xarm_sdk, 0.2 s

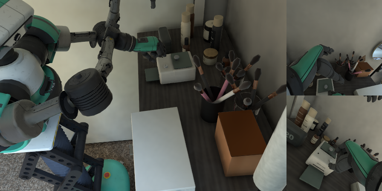R 487 172 115, 38 6 -92, 91 15 38, 19, tips 15 23 125, 15 71 126, 6 43 74, -10 40 66, -22 39 60. L 538 186 352, 28 -75 -60, -96 -19 -22, 96, tips 15 12 123, 21 -106 124, 4 -106 125, -13 -107 122, -28 -104 102. Camera 464 -636 756, -5 68 -73, 99 -3 -10
right.set_servo_cartesian([487.0, 171.7, 115.3, 157.6, 0.2, 99.1])
right.set_gripper_position(172)
right.move_thumb(15.0, 22.7, 124.8)
right.move_index(15.5, 71.0, 125.7)
right.move_middle(6.1, 43.3, 74.4)
right.move_ring(-10.0, 40.3, 66.2)
right.move_little(-21.6, 39.2, 59.5)
left.set_servo_cartesian([537.6, 185.6, 351.9, -159.7, -50.3, -94.8])
left.set_gripper_position(850)
left.move_thumb(15.1, 12.0, 123.1)
left.move_index(21.1, -105.7, 124.2)
left.move_middle(4.0, -106.2, 125.3)
left.move_ring(-12.5, -106.9, 121.5)
left.move_little(-28.1, -104.4, 102.2)

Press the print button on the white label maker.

right.set_servo_cartesian([486.7, 171.8, 115.4, 157.5, 0.1, 99.1])
right.set_gripper_position(170)
right.move_thumb(15.2, 22.5, 124.8)
right.move_index(15.3, 71.2, 125.7)
right.move_middle(6.0, 43.2, 74.8)
right.move_ring(-10.0, 40.4, 66.4)
right.move_little(-21.4, 39.2, 59.5)
left.set_servo_cartesian([537.4, 185.1, 351.9, -159.7, -50.3, -94.9])
left.move_thumb(15.0, 12.0, 123.1)
